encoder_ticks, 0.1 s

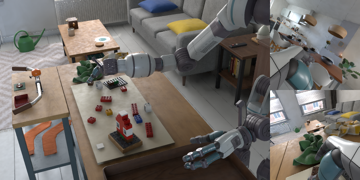R joints 21 36 20 75 -22 -80 133, 524 -910 61, 45 -54 -71, -78 -63 -2, 35, tips 21 20 153, 21 96 155, 8 54 93. L joints 28 25 -17 114 12 -41 83, 762 120 287, 57 -72 -39, -82 -53 -22, 119, tips 21 14 152, 30 -130 154, 6 -130 154. Torso joints 545. Base. Camera 1413 649 1030, -53 -67 -52, -77 64 -4
2284,2455,2279,2899,1793,1140,3567,35,21,20,153,21,96,155,8,54,93,2367,2329,1850,3342,2184,1581,2996,119,21,14,152,30,-130,154,6,-130,154,545,0,0,2048

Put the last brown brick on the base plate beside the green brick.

2285,2453,2277,2891,1790,1147,3571,28,22,27,153,22,91,155,8,55,92,2367,2329,1850,3342,2184,1582,2996,119,21,13,152,30,-130,154,6,-130,154,545,0,0,2048
